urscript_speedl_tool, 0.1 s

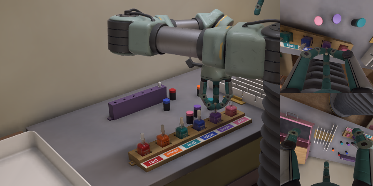R 415 317 1237, 0 100 0, -92 0 -40, 142, tips 0 -82 147, 71 41 147, -71 41 147. L 190 542 1095, 0 100 0, 18 0 98, 4, tips 0 11 145, 9 -5 145, -7 -4 144. Base. Camera 616, -3 41 91, 100 6 0

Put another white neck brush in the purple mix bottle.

speedl(in_tool([0.000, 0.000, 0.000, 0.00, 0.00, 0.00]), a=5) # right
rq_move(0) # right
set_thumb([0.000, 0.000, 0.000]) # right
set_index([0.000, 0.000, 0.000]) # right
set_middle([0.000, 0.000, 0.000]) # right
speedl(in_tool([0.004, -0.004, -0.008, 0.00, 0.00, 0.00]), a=5) # left
rq_move(255) # left
set_thumb([0.000, 0.089, 0.039]) # left
set_index([0.079, -0.080, 0.069]) # left
set_middle([-0.069, -0.039, 0.049]) # left
set_base([0.000, 0.000, 0.00])
